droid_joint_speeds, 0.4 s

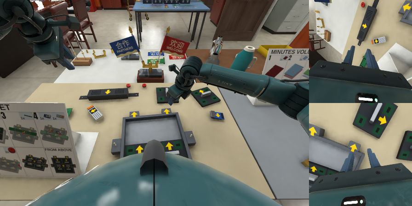R joints 73 33 -82 98 -112 79 22, 503 -96 110, 21 13 -97, 66 -75 5, 40. L joints 75 57 -51 110 -113 103 -35, 508 303 310, 46 9 -88, -86 -20 -47, 34. Torso joints 393. Base. Head 0 49. Camera 108 0 538, 66 0 -75, 0 -100 0

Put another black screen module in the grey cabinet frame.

[0.01, -0.41, 0.09, -0.69, -0.37, -0.04, 0.94, 0.63, 0.00, 0.00, 0.00, 0.00, 0.00, 0.00, 0.00, 0.69, 0.000, 0.000, 0.000, 0.000, 0.00, 0.00]
